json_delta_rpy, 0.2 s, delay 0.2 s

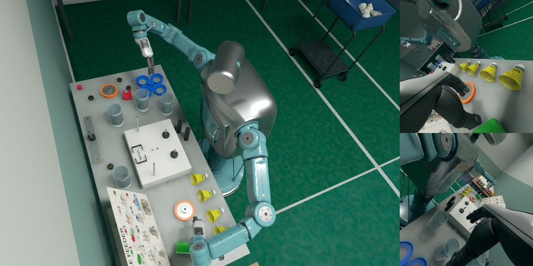R 362 -369 302, 1 0 -100, 0 100 0, 96, tips 15 -12 123, 21 106 124, 4 106 125. L 426 465 116, 0 -2 -100, 39 92 -1, 58, tips 15 -11 124, 21 -83 126, 4 -83 125. Base. Camera 657 614 1330, -31 -42 -85, -91 40 13

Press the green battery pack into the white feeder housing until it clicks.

{"left": {"position": {"x": 9.0, "y": 5.8, "z": -17.6}, "rotation": {"roll": 0.4, "pitch": -0.1, "yaw": -0.6}}}
